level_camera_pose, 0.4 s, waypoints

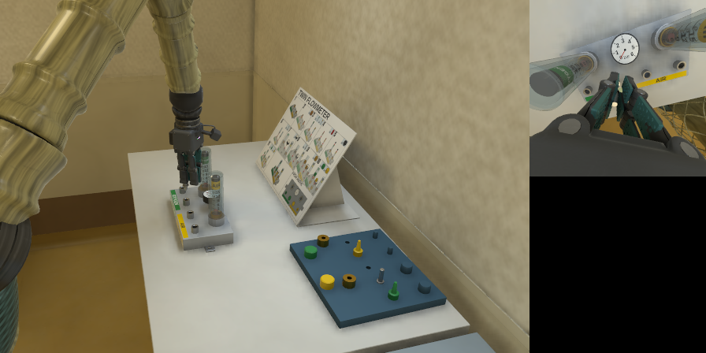R -185 619 1209, 1 100 0, -29 0 -96, 9. Base. Camera 743, 1 45 89, 100 -3 0
R454655552501600500471500404009 B500500500

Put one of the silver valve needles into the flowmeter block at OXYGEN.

R454656552500600500471500404007
